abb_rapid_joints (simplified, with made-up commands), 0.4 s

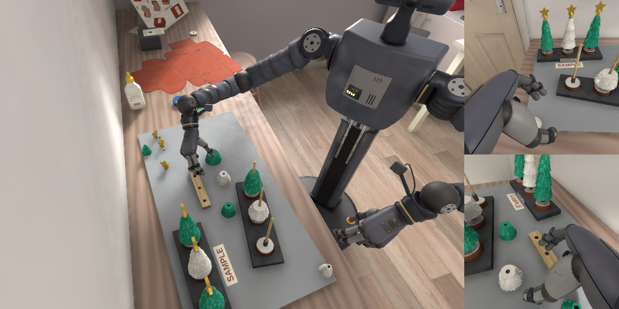R joints 30 45 -14 80 86 -73 -7, 570 -309 99, -18 53 -83, 95 33 0, 76, tips 15 1 125, 24 92 125, 6 92 125, -10 40 66, -22 39 60. L joints 68 69 -71 119 71 -45 57, 519 190 199, -1 -50 -87, -100 9 -4, 56, tips 15 -11 124, 24 -82 126, 7 -82 126, -10 -40 65, -21 -39 60. Torso joints 765. Base. Camera 986 184 883, -49 -43 -75, -67 74 1
T_ROB_R: MoveAbsJ [29.5,44.9,-13.6,79.9,85.7,-72.9,-6.8], v10, fine, tool0;
T_ROB_R: g_MoveTo 76.5;
T_ROB_R: Set_thumb [14.6,0.7,124.7];
T_ROB_R: Set_index [24.0,92.2,125.2];
T_ROB_R: Set_middle [6.3,92.2,125.3];
T_ROB_R: Set_ring [-10.1,40.3,65.9];
T_ROB_R: Set_little [-21.8,38.7,59.9];
T_ROB_L: MoveAbsJ [67.7,69.2,-71.2,118.7,71.1,-44.9,57.3], v10, fine, tool0;
T_ROB_L: g_MoveTo 55.6;
T_ROB_L: Set_thumb [14.9,-11.4,123.9];
T_ROB_L: Set_index [23.9,-82.1,125.6];
T_ROB_L: Set_middle [6.5,-82.0,125.7];
T_ROB_L: Set_ring [-9.5,-40.3,65.5];
T_ROB_L: Set_little [-21.0,-39.3,59.5];
Set_torso [765.0];
Set_base [0.0,0.0,0.0];

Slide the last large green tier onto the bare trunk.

T_ROB_R: MoveAbsJ [17.0,51.9,-4.2,80.1,94.8,-74.3,-15.8], v300, fine, tool0;
T_ROB_R: g_MoveTo 77.0;
T_ROB_R: Set_thumb [14.7,0.8,124.8];
T_ROB_R: Set_index [23.9,91.7,125.2];
T_ROB_R: Set_middle [6.2,91.8,125.2];
T_ROB_R: Set_ring [-10.2,40.4,65.4];
T_ROB_R: Set_little [-21.5,38.6,59.9];
T_ROB_L: Set_index [23.9,-82.2,125.6];
T_ROB_L: Set_middle [6.5,-82.1,125.7];
T_ROB_L: Set_little [-21.6,-39.3,59.7];
